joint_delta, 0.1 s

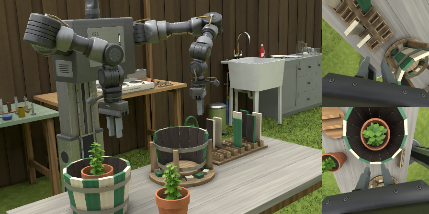R joints 103 40 -118 117 -67 -1 -105, 460 -280 277, 1 1 -100, -100 0 -1, 30. L joints 99 43 -125 124 -62 -12 11, 421 305 232, 4 1 -100, 43 -90 1, 31. Torso joints 894. Base. Camera 1523 -1237 684, -64 73 -22, 76 65 -4

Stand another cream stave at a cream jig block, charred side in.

R502500501500498503500500 L498577517439481544194503 T498 B500500500
